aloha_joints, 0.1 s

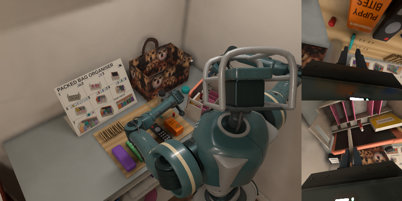R joints 86 82 -86 107 86 -65 7, 480 -400 217, 41 13 -90, -31 95 -1, 12. L joints 65 -3 -87 76 35 -85 86, 512 -86 80, 50 5 -87, -9 100 0, 24. Torso joints 433. Base. Camera -213 490 1102, 58 -40 -72, -56 -83 1
[1.137, -0.048, -1.517, 1.327, 0.609, -1.490, 1.493, 0.21, 1.504, 1.430, -1.509, 1.861, 1.497, -1.130, 0.129, 0.11, 0.433, 0.000, 0.000, 0.000]

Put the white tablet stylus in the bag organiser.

[1.137, -0.048, -1.517, 1.327, 0.609, -1.490, 1.493, 0.21, 1.477, 1.430, -1.521, 1.864, 1.479, -1.093, 0.135, 0.00, 0.433, 0.000, 0.000, 0.000]
